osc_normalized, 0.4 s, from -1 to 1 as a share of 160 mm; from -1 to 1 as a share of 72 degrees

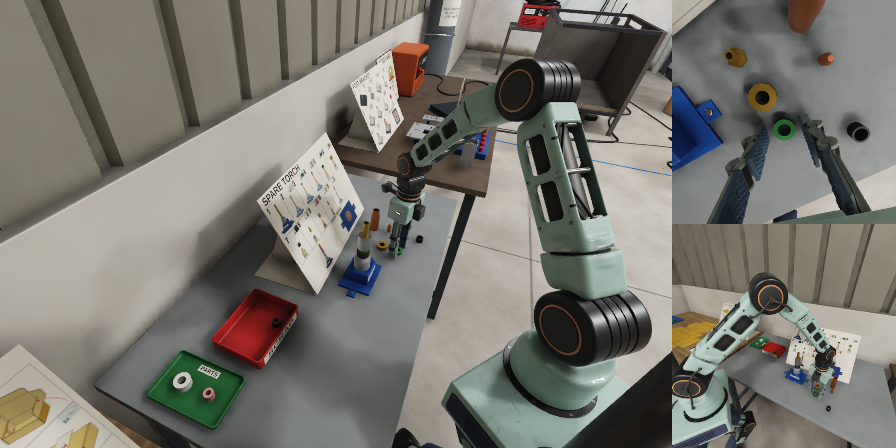R 524 -69 25, 0 0 -100, 39 -92 0, 44. Base. Camera -54 491 721, 68 -40 -62, -49 -87 3

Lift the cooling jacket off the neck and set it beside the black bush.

[0.000, 0.000, 0.090, 0.000, 0.000, 0.000, 0.37, 0.000, 0.000, 0.000]
